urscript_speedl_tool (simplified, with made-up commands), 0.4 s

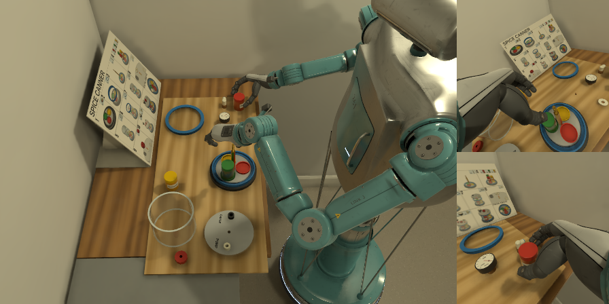R 35 1122 1134, -61 71 -36, -51 0 86, 60, tips 15 9 124, 24 84 125, 6 84 125. L -13 980 802, 6 95 32, 97 2 -24, 52, tips 15 -13 125, 21 -80 125, 4 -80 125. Base. Camera 1180, -1 79 62, 100 1 0

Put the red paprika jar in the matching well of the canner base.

right: speedl(in_tool([0.000, 0.000, 0.000, 0.00, 0.00, 0.00]), a=5)
right: rq_move(131)
right: set_thumb([0.000, 0.019, 0.000])
right: set_index([0.000, -0.017, 0.000])
right: set_middle([0.000, -0.019, 0.000])
left: speedl(in_tool([0.000, 0.000, 0.000, 0.00, 0.00, 0.00]), a=5)
left: rq_move(117)
left: set_thumb([0.000, 0.000, 0.000])
left: set_index([0.000, 0.000, 0.000])
left: set_middle([0.000, 0.000, 0.000])
set_base([0.000, 0.000, 0.000])
